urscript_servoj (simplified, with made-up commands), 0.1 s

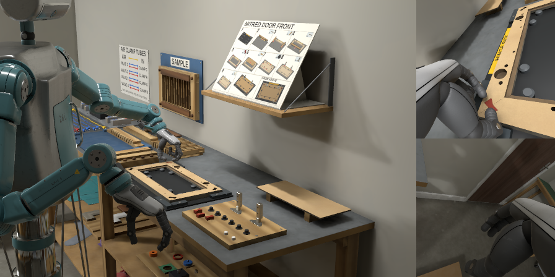R joints -5 26 13 129 16 -88 24, 383 -380 117, 0 0 -100, 94 -34 0, 55, tips 15 12 124, 21 82 125, 4 82 126. L joints 26 52 -3 31 94 -71 -71, 393 578 10, -7 -25 -97, -95 32 -1, 13, tips 18 -27 107, 18 -65 108, 6 -45 63. Torso joints 421. Base. Camera 488 -1513 656, 3 97 -25, 100 -3 0
right: servoj([-0.0853, 0.4559, 0.2212, 2.2486, 0.2770, -1.5395, 0.4159])
right: rq_move(108)
right: set_thumb([0.015, 0.012, 0.124])
right: set_index([0.021, 0.082, 0.125])
right: set_middle([0.004, 0.082, 0.126])
left: servoj([0.4613, 0.9099, -0.0604, 0.5369, 1.6447, -1.2337, -1.2477])
left: rq_move(220)
left: set_thumb([0.018, -0.027, 0.107])
left: set_index([0.018, -0.065, 0.108])
left: set_middle([0.006, -0.045, 0.063])
set_torso([0.421])
set_base([0.000, 0.000, 0.0000])

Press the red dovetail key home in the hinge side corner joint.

right: servoj([-0.0864, 0.4558, 0.2217, 2.2499, 0.2770, -1.5396, 0.4160])
right: set_middle([0.003, 0.082, 0.126])
left: servoj([0.3883, 0.9290, -0.0299, 0.6099, 1.6678, -1.2317, -1.2188])
left: rq_move(198)
left: set_thumb([0.017, -0.022, 0.107])
left: set_index([0.017, -0.072, 0.107])
left: set_middle([0.006, -0.045, 0.069])
set_base([0.000, 0.000, 0.0003])
